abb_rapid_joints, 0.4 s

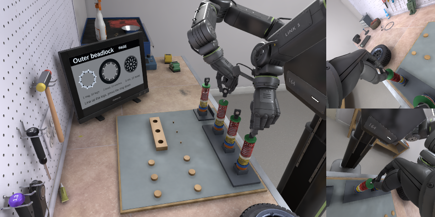R joints 109 35 -104 105 143 -77 -85, 375 -59 208, -2 2 -100, -83 56 3, 7, tips 13 26 104, 13 54 105, 6 38 52, -9 35 47, -18 35 43. L joints 149 7 -137 130 114 -72 157, 371 133 192, 1 2 -100, -33 -94 -2, 7, tips 13 -26 104, 13 -53 105, 6 -37 53, -9 -36 47, -18 -35 43. Torso joints 768. Base. Camera 717 581 601, -16 -81 -57, -98 18 3
T_ROB_R: MoveAbsJ [109.4,35.0,-104.2,105.1,143.2,-77.4,-85.3], vmax, fine, tool0;
T_ROB_R: g_MoveTo 7.0;
T_ROB_R: Set_thumb [13.2,26.1,104.3];
T_ROB_R: Set_index [13.1,53.7,104.8];
T_ROB_R: Set_middle [5.6,37.7,52.4];
T_ROB_R: Set_ring [-8.7,35.4,46.9];
T_ROB_R: Set_little [-18.3,35.4,42.6];
T_ROB_L: MoveAbsJ [149.3,7.1,-136.7,130.0,114.5,-72.4,157.0], vmax, fine, tool0;
T_ROB_L: g_MoveTo 7.0;
T_ROB_L: Set_thumb [13.0,-25.7,104.0];
T_ROB_L: Set_index [12.7,-53.2,105.1];
T_ROB_L: Set_middle [5.9,-37.4,52.8];
T_ROB_L: Set_ring [-8.6,-35.5,47.2];
T_ROB_L: Set_little [-18.2,-34.8,42.7];
Set_torso [767.5];
Set_base [0.0,0.0,0.0];

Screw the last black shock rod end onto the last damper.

T_ROB_R: MoveAbsJ [109.2,34.8,-104.3,105.0,143.1,-77.3,-85.3], vmax, fine, tool0;
T_ROB_R: g_MoveTo 0.0;
T_ROB_R: Set_thumb [14.6,38.4,100.8];
T_ROB_R: Set_index [14.9,41.7,100.8];
T_ROB_R: Set_middle [5.6,37.2,53.1];
T_ROB_R: Set_ring [-8.4,35.1,47.1];
T_ROB_R: Set_little [-18.0,35.4,42.4];
T_ROB_L: MoveAbsJ [149.3,7.1,-136.7,130.1,114.4,-72.3,157.1], vmax, fine, tool0;
T_ROB_L: g_MoveTo 0.0;
T_ROB_L: Set_thumb [13.9,-38.4,100.1];
T_ROB_L: Set_index [14.8,-40.9,100.6];
T_ROB_L: Set_middle [5.8,-37.5,52.9];
T_ROB_L: Set_ring [-9.0,-35.0,47.0];
T_ROB_L: Set_little [-17.9,-34.8,42.6];
Set_base [0.2,-0.1,0.0];
